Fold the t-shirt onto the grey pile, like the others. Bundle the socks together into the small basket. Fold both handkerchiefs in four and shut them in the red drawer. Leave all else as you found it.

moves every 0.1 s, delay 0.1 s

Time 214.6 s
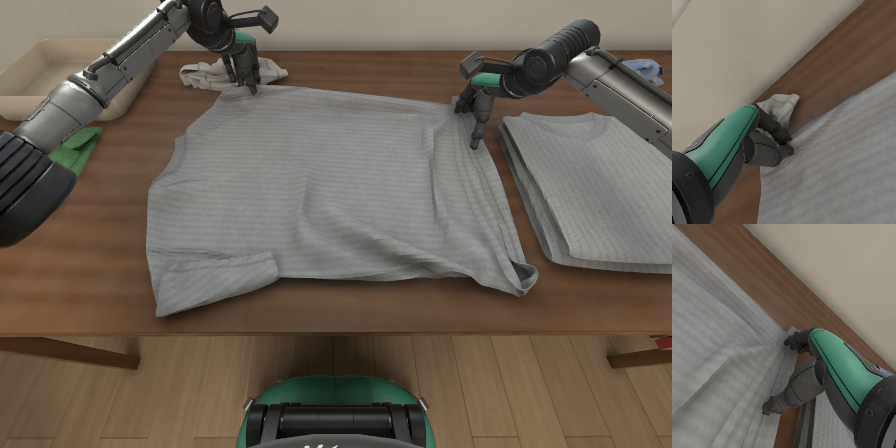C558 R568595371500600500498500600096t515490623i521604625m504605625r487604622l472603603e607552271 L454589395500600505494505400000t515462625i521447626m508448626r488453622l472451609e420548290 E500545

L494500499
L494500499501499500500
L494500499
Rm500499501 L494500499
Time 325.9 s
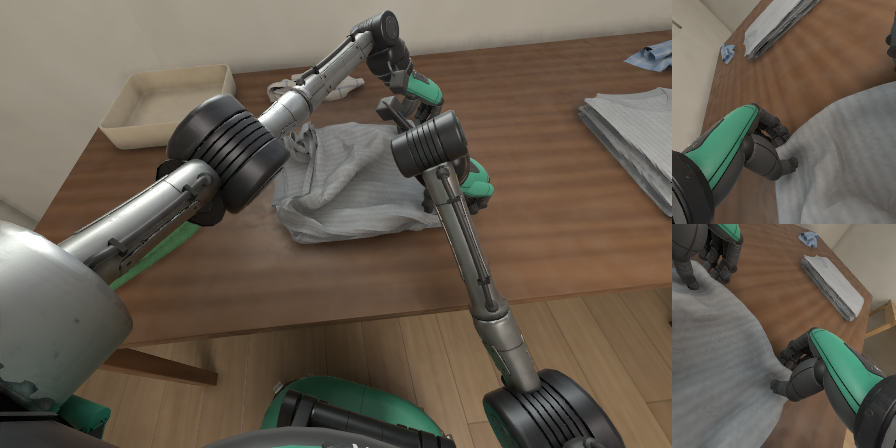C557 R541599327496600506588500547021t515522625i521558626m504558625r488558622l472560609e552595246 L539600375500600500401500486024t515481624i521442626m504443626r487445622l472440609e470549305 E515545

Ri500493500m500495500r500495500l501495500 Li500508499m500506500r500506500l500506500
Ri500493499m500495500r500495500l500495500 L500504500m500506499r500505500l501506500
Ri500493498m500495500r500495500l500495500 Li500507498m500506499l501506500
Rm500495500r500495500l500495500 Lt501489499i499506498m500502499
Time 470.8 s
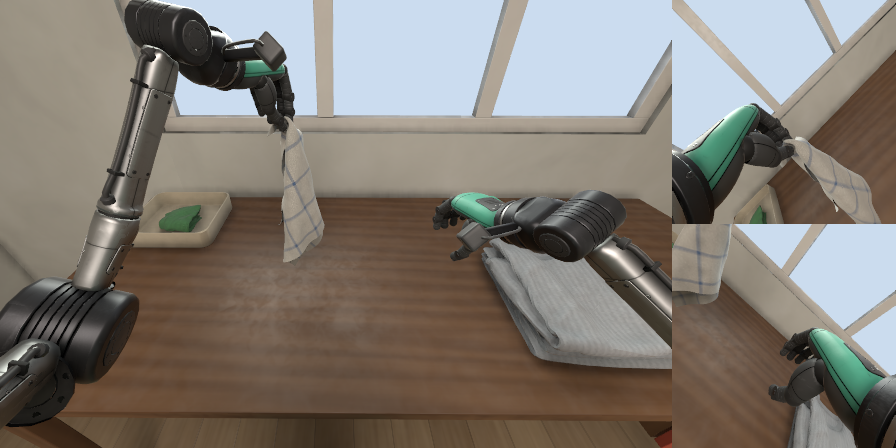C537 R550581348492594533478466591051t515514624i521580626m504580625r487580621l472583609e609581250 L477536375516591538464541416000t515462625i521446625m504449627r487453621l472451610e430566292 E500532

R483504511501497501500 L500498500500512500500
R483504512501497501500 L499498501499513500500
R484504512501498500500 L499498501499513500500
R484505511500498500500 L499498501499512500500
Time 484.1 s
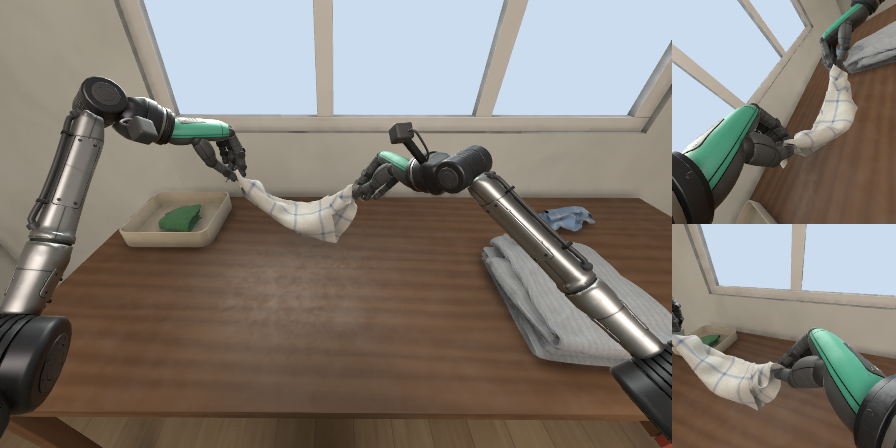C537 R511569373437576519501476597000t515540626i521551626m503547625r487547622l472549609e590574279 L450563375524595521429532437000t515461625i521446625m504449627r487453621l472451610e414571283 E500532

R501468499504504485500 L503525500496494497500
R498467499505505485500 L506524499493494493500
R497467498506505486500 L513522499491494492500
R497466498506505486500 L520521498491494492500
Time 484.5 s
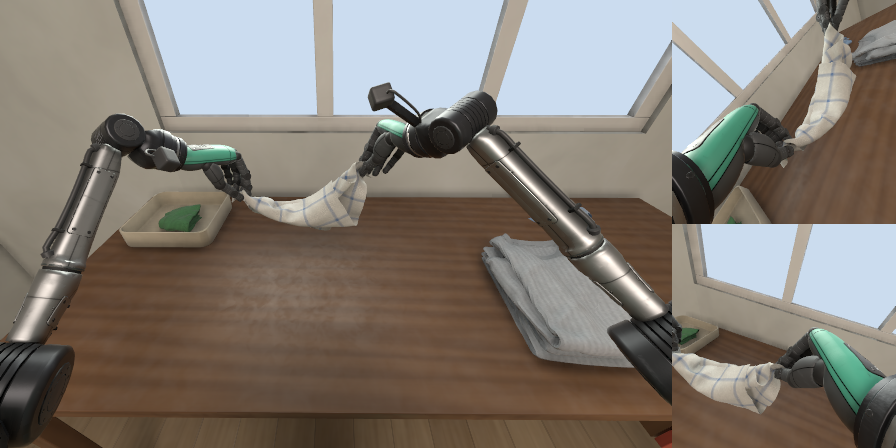C537 R513556373457586528501469595000t515540626i521551626m503547625r487547622l472549609e588565286 L451575375526595517437530429000t515461625i521446625m504449627r487453621l472451610e414577279 E500532

R498465498506505486500 L526520497491494491500
R498466498506505487500e490472513 L528518497491494491500
R498472499505504489500 L525514497493495493500
R498479499503503492500 L519509497495496495500
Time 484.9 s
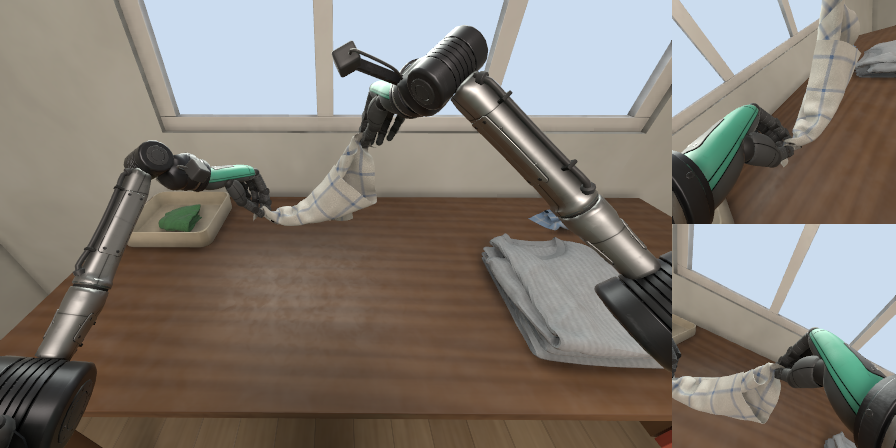C537 R513542373478589539500460592000t515540625i521551626m503547625r487547622l472549609e584555292 L462584374537593507447527419000t515461625i521446625m504449627r487453621l472451610e419582278 E500532

R499489499 L510505498497498497500
hold
R500500500500500500500
hold
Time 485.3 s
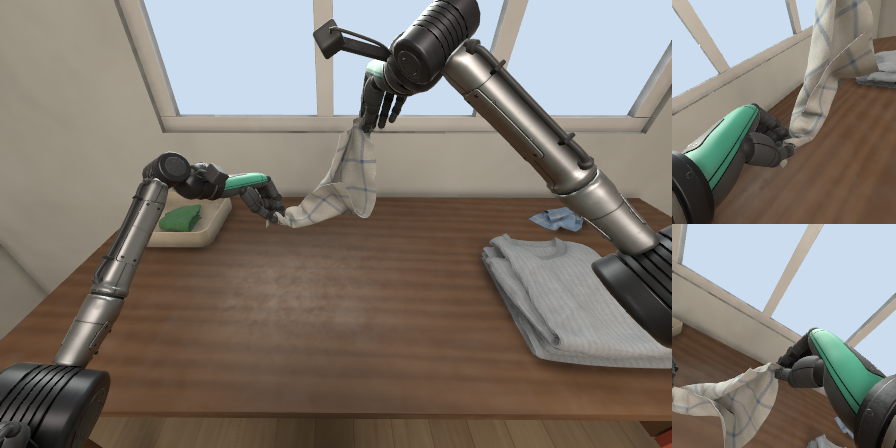C537 R513536373485590542500458591000t515540625i521551626m503547625r487547622l472549609e582550294 L467586373542591504452526416000t515461625i521446625m504449627r487453621l472451610e422584277 E500532

hold
hold
hold
hold
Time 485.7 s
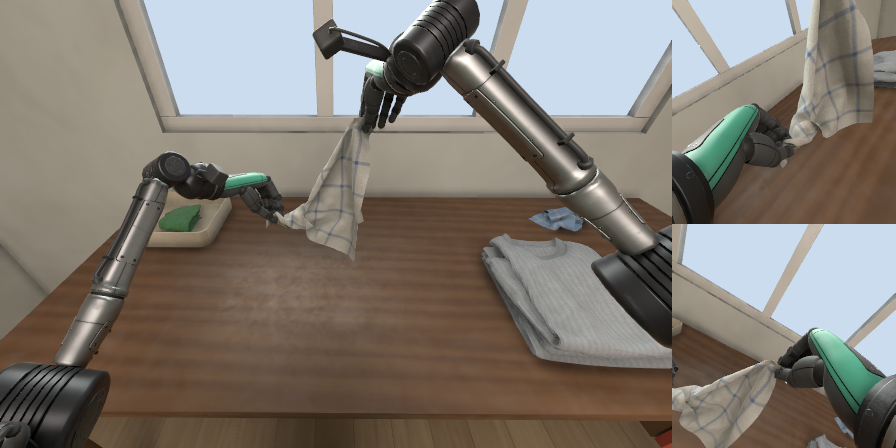C537 R512536373485590542500458591000t515540625i521551626m503547625r487547622l472549609e581550294 L467586373542591504452526416000t515461625i521446625m504449627r487453621l472451610e422584277 E500532

hold
hold
hold
hold
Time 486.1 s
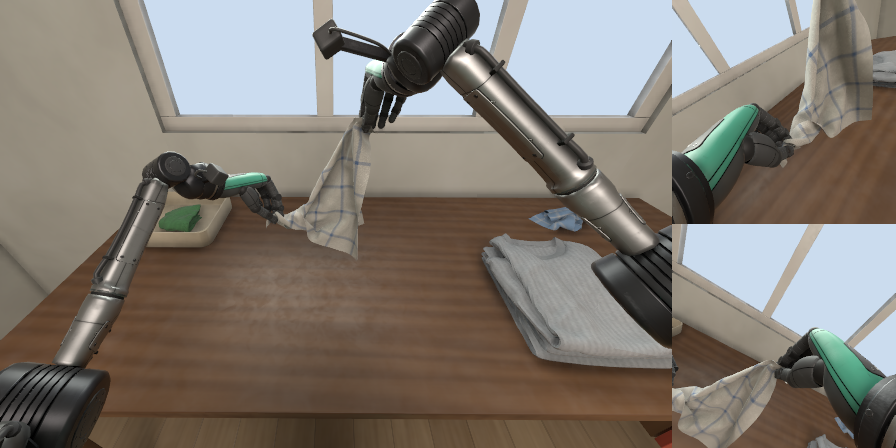C537 R512536373485590542500458591000t515540625i521551626m503547625r487547622l472549609e581550294 L467586373542591504452526416000t515461625i521446625m504449627r487453621l472451610e422584277 E500532

hold
hold
hold
hold
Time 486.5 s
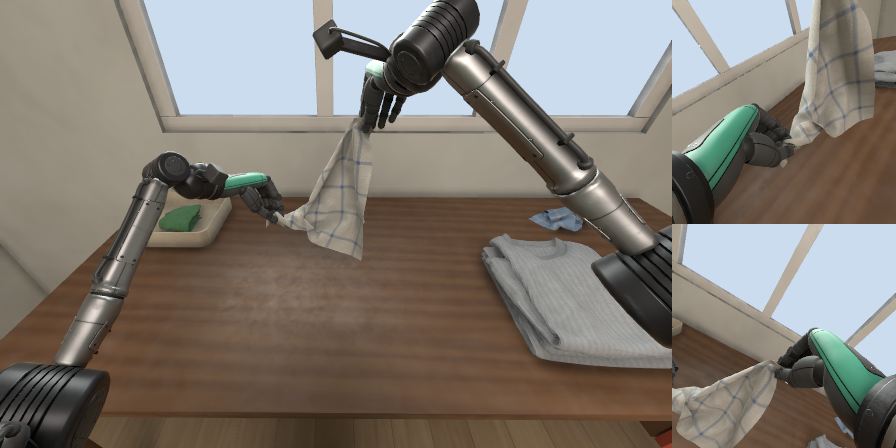C537 R512536373485590542500458591000t515540625i521551626m503547625r487547622l472549609e581550294 L467586373542591504452526416000t515461625i521446625m504449627r487453621l472451610e422584277 E500532

hold
hold
hold
hold
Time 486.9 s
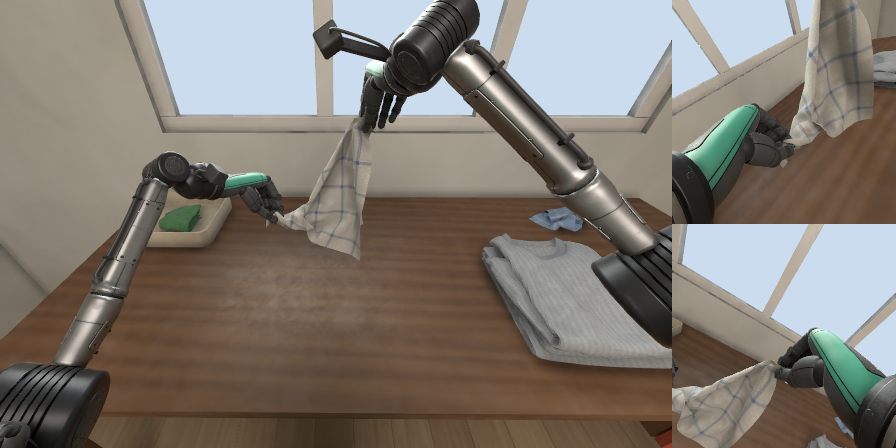C537 R512536373485590542500458591000t515540625i521551626m503547625r487547622l472549609e581550294 L467586373542591504452526416000t515461625i521446625m504449627r487453621l472451610e422584277 E500532

hold
hold
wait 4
Lt501485495i499507498m500505497r500498501l500498500
Lt501498498i500496500m500493499r499487502l498490501
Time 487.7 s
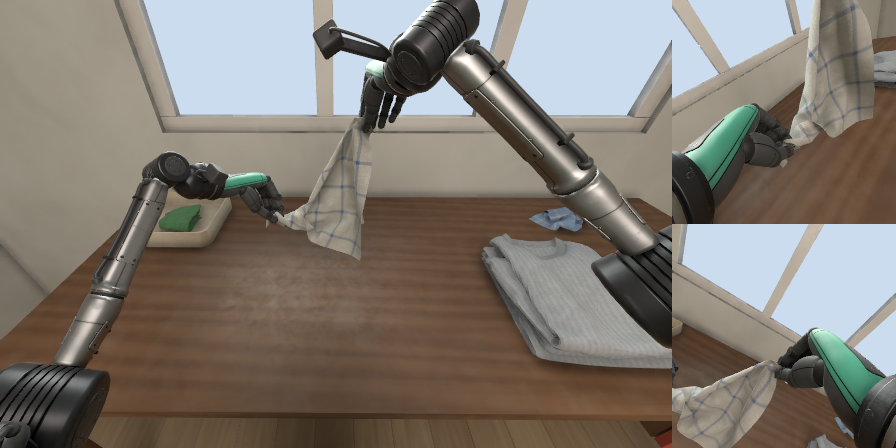C537 R512536373485590542500458591000t515540625i521551626m503547625r487547622l472549609e581550294 L467586373542591504452526416000t515461625i521446626m504449627r487453621l472451610e422584277 E500532

Lt500515499i500482500m500482499r499479501l498477501
Lt500523500i500478500m500479500r499470501l501476500
Lt500522500i500481499m500485499r501480499l502483499
Lt500512500i500491499m500488499r501491498l501491499
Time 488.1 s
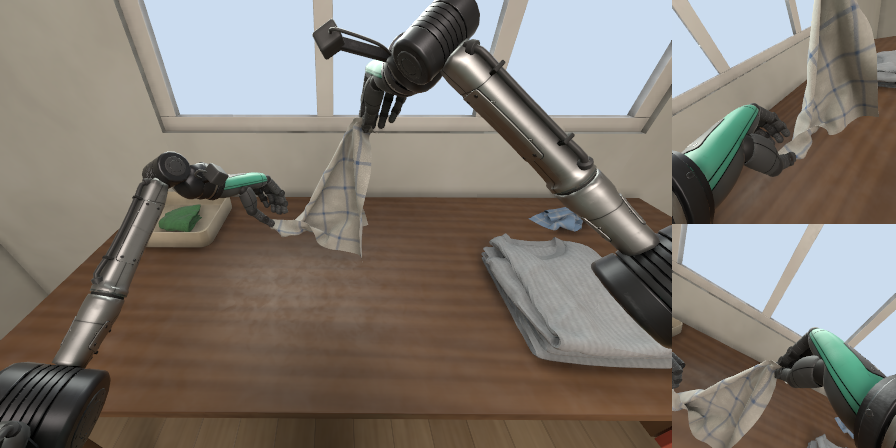C537 R512536373485590542500458591000t515540625i521551626m503547625r487547622l472549609e581550294 L467586373542591504452526416033t515477625i521427626m504431626r486427623l471428610e422584277 E500532

Li500497500r501498498l501494499
hold
Lm500499500r500499500
Ll500499500
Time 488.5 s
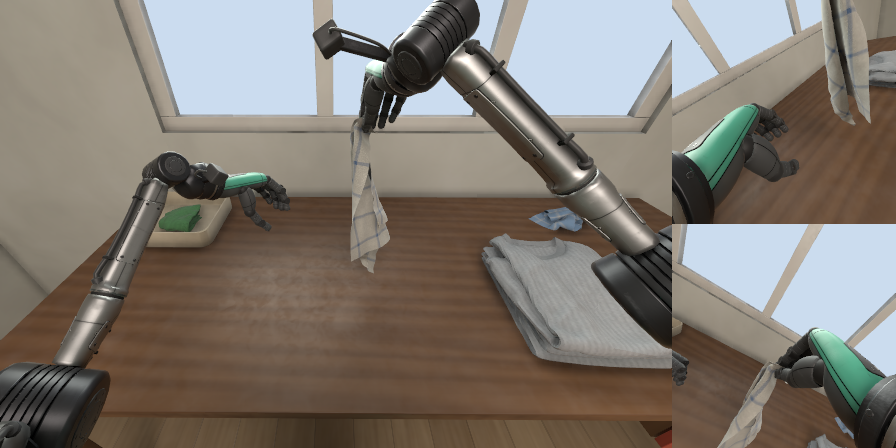C537 R512536373485590542500458591000t515540625i521551626m503547625r487547622l472549609e581550294 L467586373542591504452526416048t515484624i521422625m504422625r487422621l473420609e422584277 E500532

hold
hold
hold
hold
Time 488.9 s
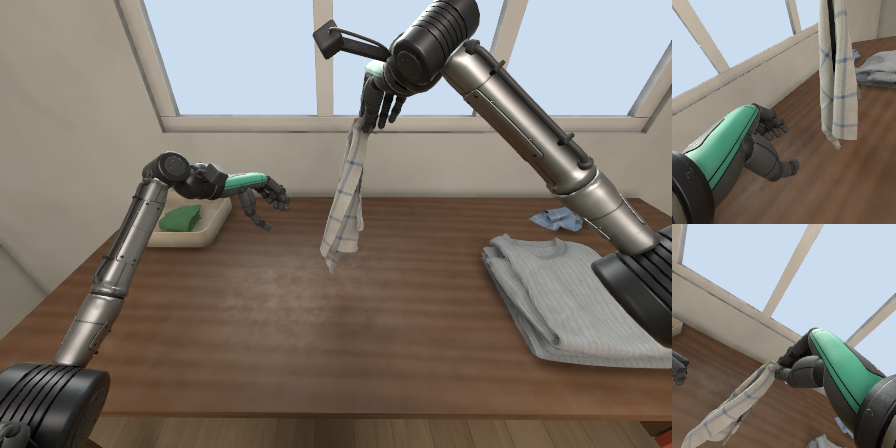C537 R512536373485590542500458591000t515540625i521551626m503547625r487547622l472549609e581550294 L467586373542591504452526416047t515485624i521422626m504422625r487422621l472420609e422584277 E500532

hold
hold
hold
hold
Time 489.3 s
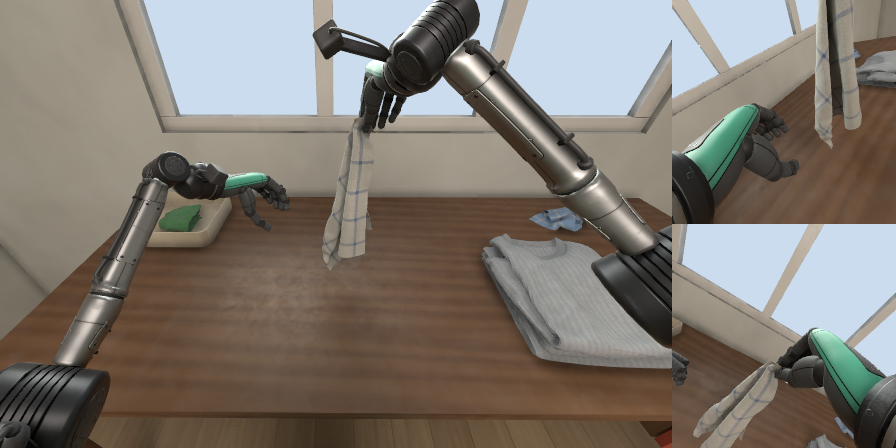C537 R512536373485590542500458591000t515540625i521551626m503547625r487547622l472549609e581550294 L467586373542591504452526416047t515485624i521422626m504422625r487422621l472420609e422584277 E500532

hold
hold
hold
hold
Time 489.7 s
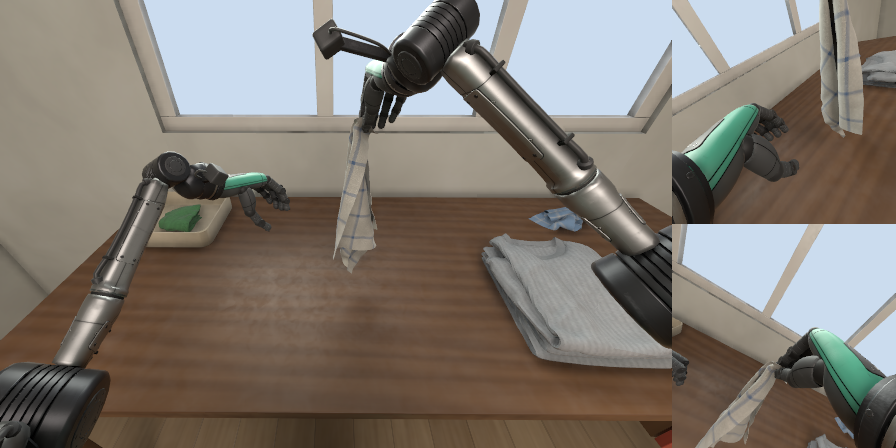C537 R512536373485590542500458591000t515540625i521551626m503547625r487547622l472549609e581550294 L467586373542591504452526416047t515485624i521422626m504422625r487422621l472420609e422584277 E500532

hold
L499500499498499498500
L497500497496498495500
L495501496494496491500
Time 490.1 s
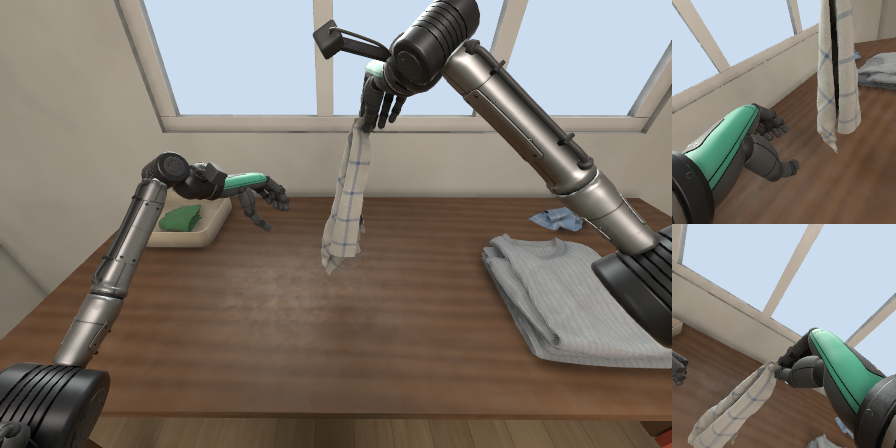C537 R512536373485590542500458591000t515540625i521551626m503547625r487547622l472549609e581550294 L467586373544590503453525415047t515485624i521422626m504422625r487422621l472420609e422584277 E500532

L494502495493495489500
L494502495492495488500
L495502495492495488500
L497503494492494488500
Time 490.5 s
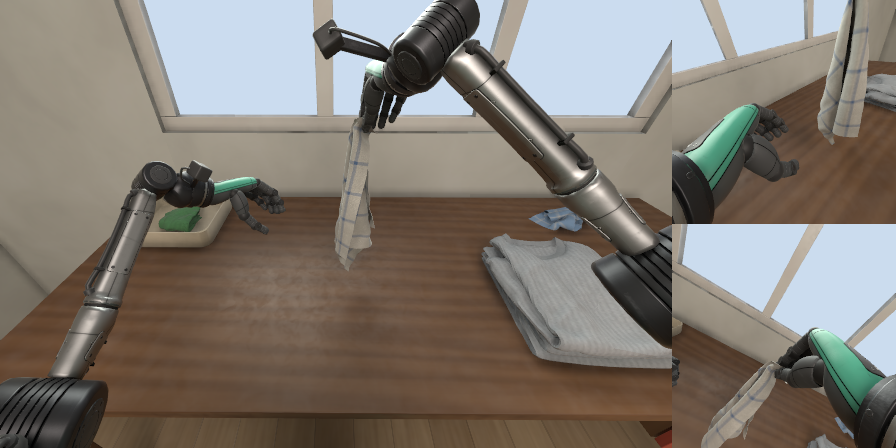C537 R512536373485590542500458591000t515540625i521551626m503547625r487547622l472549609e581550294 L465586371558582497464523410047t515485624i521422626m504422625r487422621l472420609e422586275 E500532

L498503494492494488500
L498503494493495488500
L498504494493495488500
L500504494494494487500
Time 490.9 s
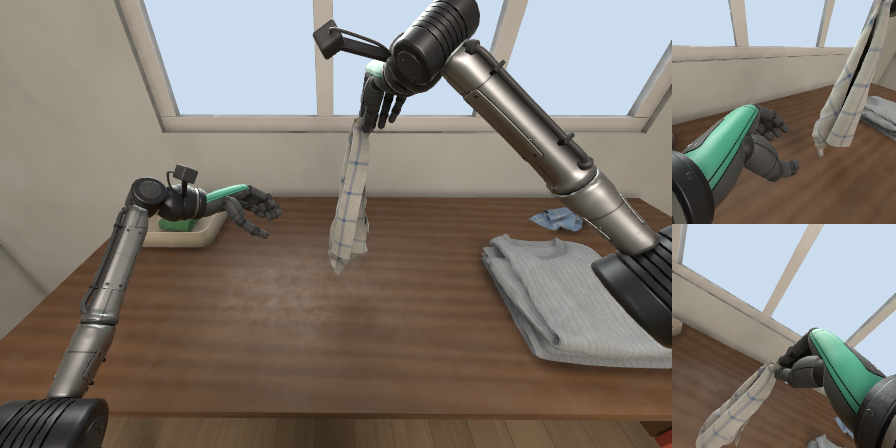C537 R512536373485590542500458591000t515540625i521551626m503547625r487547622l472549609e581550294 L464588368572569494475518405047t515485624i521422626m504422625r487422621l472420609e422590271 E500532

L502504494495494487500
L503505494495494487500
L505506493495494487500
L506506493495494487500
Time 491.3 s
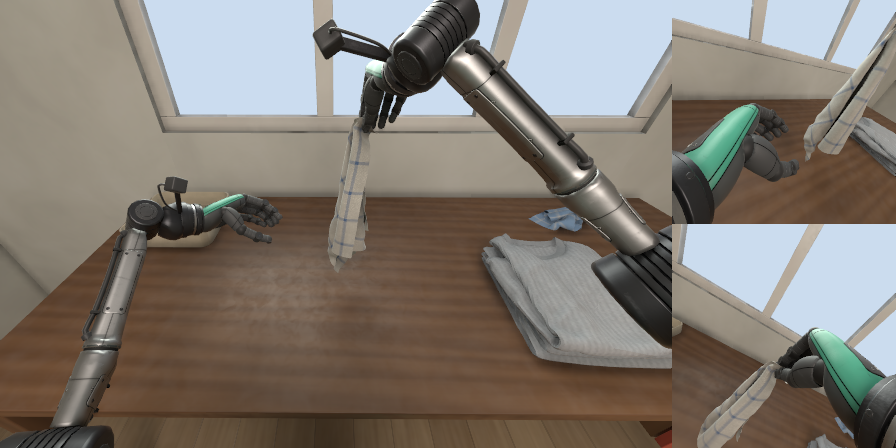C537 R512536373485590542500458591000t515540625i521551626m503547625r487547622l472549609e581550294 L466589365584554496487514402047t515485624i521422626m504422625r487422621l472420609e425595266 E500532

L506507494495493486500
L508507494495494486500e507511482
L510507493495494487500e501510481
L510508493495494487500e499509481
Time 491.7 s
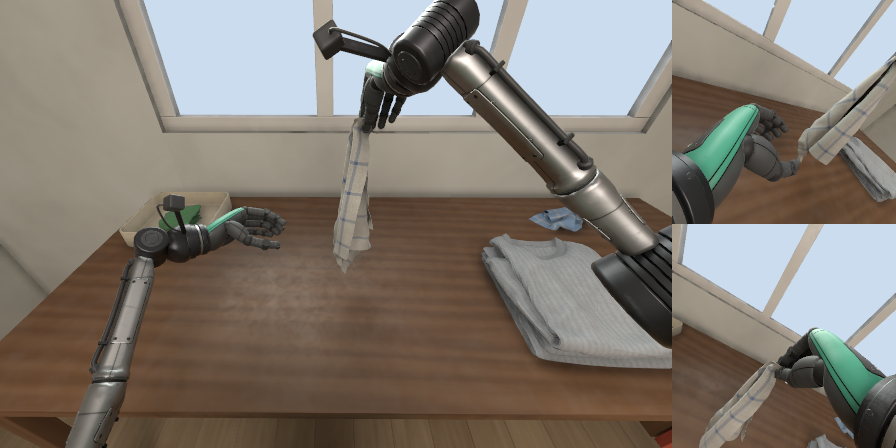C537 R512536373485590542500458591000t515540625i521551626m503547625r487547622l472549609e581550294 L469591363594535502499508400047t515485624i521422626m504422625r487422621l472420609e429601259 E500532

L511509493495494487500e499508481
L510506495497495490500e500506485
L508504496498496493500e501504489
L504502498498498496500e501502494
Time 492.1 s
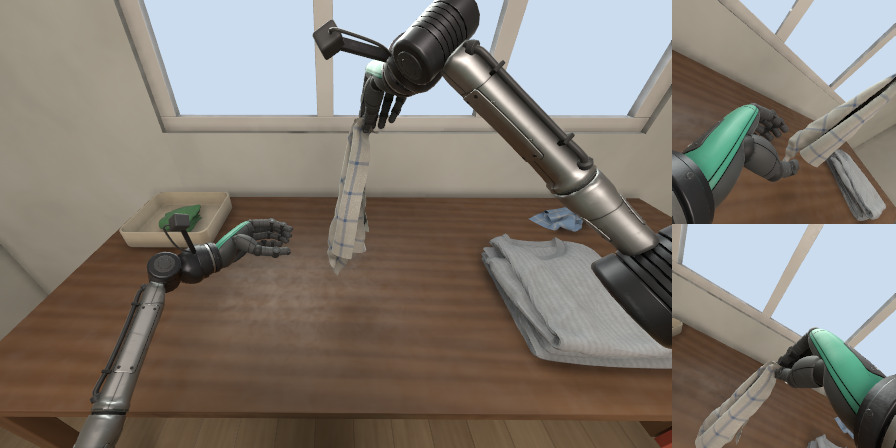C537 R512536373485590542500458591000t515540625i521551626m503547625r487547622l472549609e581550294 L474594361598520508508501400047t515485624i521422626m504422625r487422621l472420609e429604251 E500532

Le500501498
hold
hold
hold
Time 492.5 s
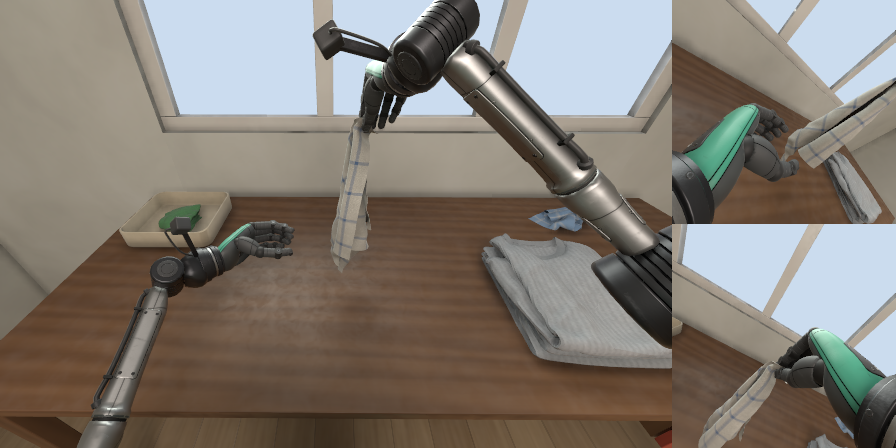C537 R512536373485590542500458591000t515540625i521551626m503547625r487547622l472549609e581550294 L474594360598518509509499400047t515485624i521422626m504422625r487422621l472420609e429605250 E500532

hold
hold
hold
hold
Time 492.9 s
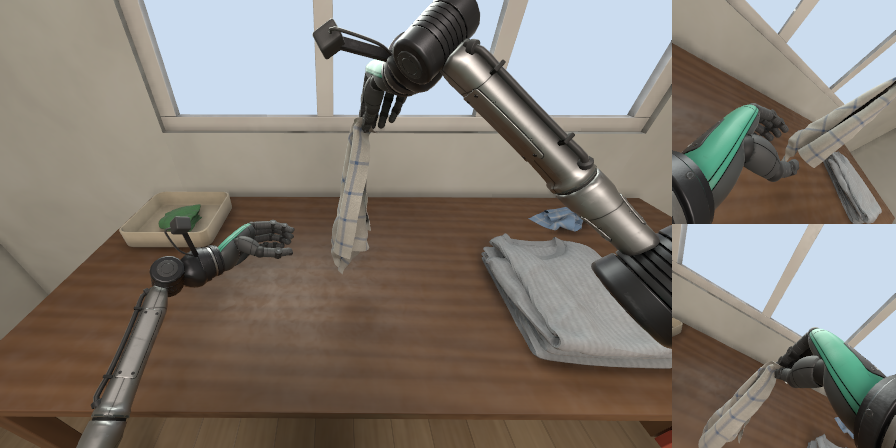C537 R512536373485590542500458591000t515540625i521551626m503547625r487547622l472549609e581550294 L474594361598518509509499400047t515485624i521422626m504422625r487422621l472420609e429605250 E500532

L501500500
hold
L501500499
hold
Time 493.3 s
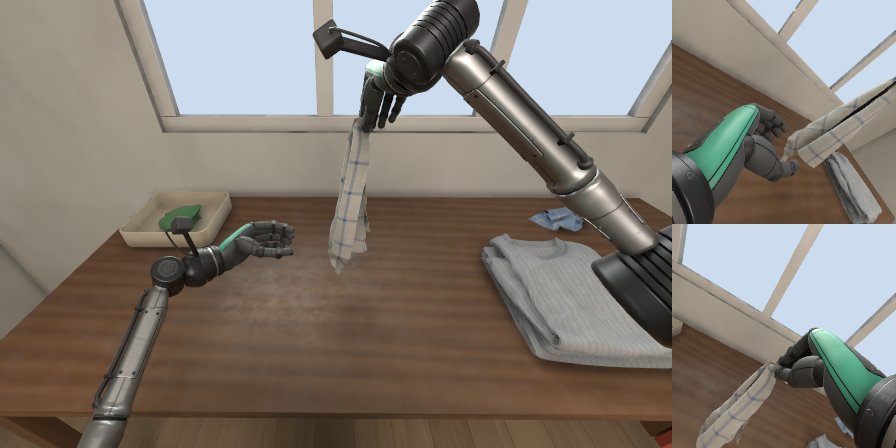C537 R512536373485590542500458591000t515540625i521551626m503547625r487547622l472549609e581550294 L474594361598518509509499400047t515485624i521422626m504422625r487422621l472420609e429605250 E500532

hold
hold
hold
hold
